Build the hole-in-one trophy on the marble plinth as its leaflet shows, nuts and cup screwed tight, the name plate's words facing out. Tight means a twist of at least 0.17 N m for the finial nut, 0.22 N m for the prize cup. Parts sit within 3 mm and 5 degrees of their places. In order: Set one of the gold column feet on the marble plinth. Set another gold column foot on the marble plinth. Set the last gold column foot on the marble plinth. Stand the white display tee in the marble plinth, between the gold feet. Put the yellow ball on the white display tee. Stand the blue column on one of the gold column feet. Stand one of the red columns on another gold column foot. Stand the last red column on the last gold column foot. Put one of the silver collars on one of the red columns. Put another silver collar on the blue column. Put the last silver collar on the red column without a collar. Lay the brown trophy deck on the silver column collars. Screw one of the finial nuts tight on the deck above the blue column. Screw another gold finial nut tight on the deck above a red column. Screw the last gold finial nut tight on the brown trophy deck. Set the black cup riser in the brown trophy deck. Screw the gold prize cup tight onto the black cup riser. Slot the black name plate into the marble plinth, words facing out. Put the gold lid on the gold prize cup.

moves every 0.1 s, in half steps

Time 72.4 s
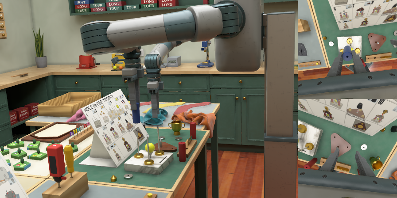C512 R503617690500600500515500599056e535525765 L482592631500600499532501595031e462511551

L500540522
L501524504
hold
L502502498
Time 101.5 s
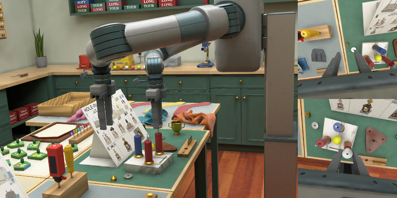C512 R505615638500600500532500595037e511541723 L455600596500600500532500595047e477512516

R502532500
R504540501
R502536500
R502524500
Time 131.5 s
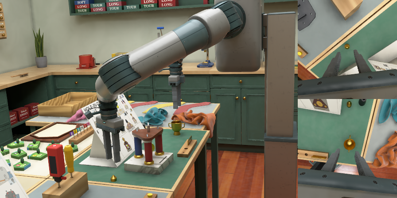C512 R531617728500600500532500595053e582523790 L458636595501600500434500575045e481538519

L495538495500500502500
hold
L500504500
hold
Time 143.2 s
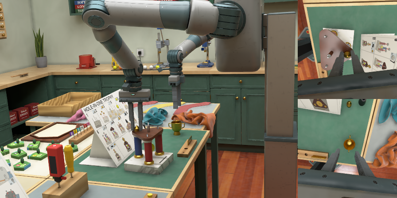C512 R531617728500600500532500595053e582523790 L482616634499600499402500522024e461489578

hold
hold
L502498498
hold
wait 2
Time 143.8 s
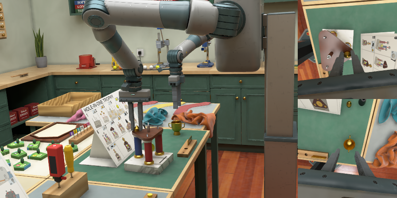C512 R531617728500600500532500595053e582523790 L482616634499600499403500524024e461488578

L502500498502500500510e499510494
L502500500502492500500e496528477
L502502498502452500500e493566442
L500500498500408500500e492580431
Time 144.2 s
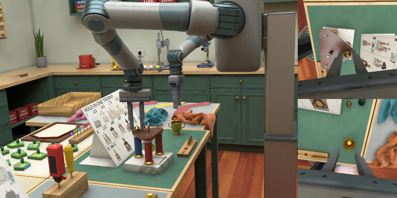C512 R531617728500600500532500595053e582523790 L482616634499600500401500513034e460492575

L499500496500372500500
L499500496500356500500
L501500496502350500500e502544470
L502500498502348500500
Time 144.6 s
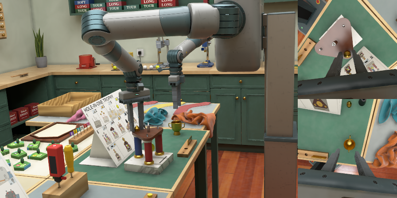C512 R531617728500600500532500595053e582523790 L482616634500600500420500440034e460503567

L502498498502348500500
L502498498500348500500
L503500496500348500500
L501500496500348500500
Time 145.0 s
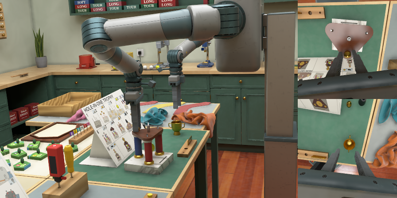C512 R531617728500600500532500595053e582523790 L482616634500600500491500400034e460509562

L500500498500348502500e505538485
L502498498500348500500
L502498498500348500500
L503500496500348500500
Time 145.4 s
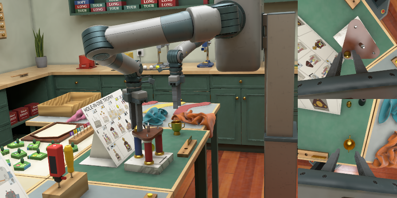C512 R531617728500600500532500595053e582522790 L482616634500600500567500426034e461515559

L502500498500348500500e507538485
L500498498500348502500
L500498498500348500500
L500498498500348500500
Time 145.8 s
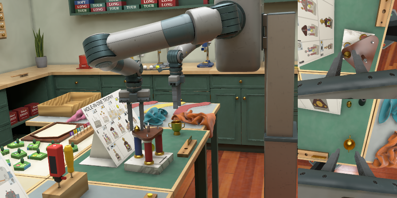C512 R531617728500600500532500595053e582523790 L482616634500600500600500500034e462521556

L503500496500348500500e511542486
L502500498500348500500
L502500498500348500500
L502498498500348500500e512540490
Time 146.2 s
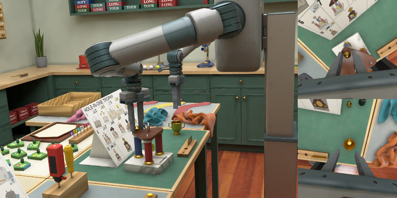C512 R531617728500600500532500595053e582523790 L482616634500600500568500574034e464528554

L500498498500348500500
L500498498500348502500
L503500496500348500500e514540490
L502500498500348502500
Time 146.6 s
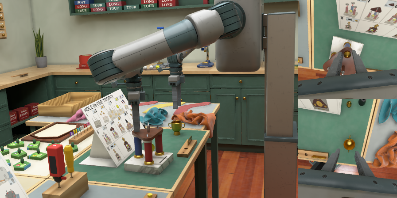C512 R531617728500600500532500595053e582523790 L482616634500600500491500600034e466534552

L502500498502348500500
L502498498500356500500e516540493
L502498498502394500500
L500498498500438502500
